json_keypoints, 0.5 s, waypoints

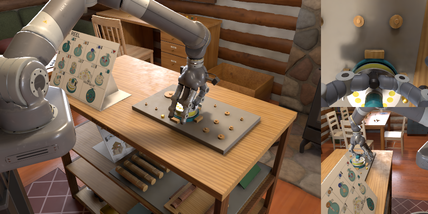R 615 109 74, 1 0 -100, -92 -39 -1, 10, tips 0 -19 154, 30 95 176, 0 14 156, -30 95 176. Base. Camera 159 -704 629, 31 80 -51, 93 -38 -2
{"arm": {"points": [613.9, 109.3, 193.5, 628.2, 115.2, 73.6, 601.0, 103.6, 73.4], "thumb": [0.0, -18.6, 154.3], "index": [30.3, 94.7, 176.4], "middle": [0.0, 14.3, 156.4], "ring": [-30.3, 95.0, 176.3]}, "base": [0.0, 0.0, 0.000]}

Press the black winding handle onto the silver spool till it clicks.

{"arm": {"points": [615.6, 110.6, 197.5, 624.6, 115.2, 77.5, 606.1, 107.4, 77.5], "thumb": [0.0, -9.1, 150.9], "index": [30.3, 95.0, 175.7], "middle": [0.0, -1.3, 149.2], "ring": [-30.3, 94.9, 176.4]}, "base": [0.4, 0.0, 0.001]}
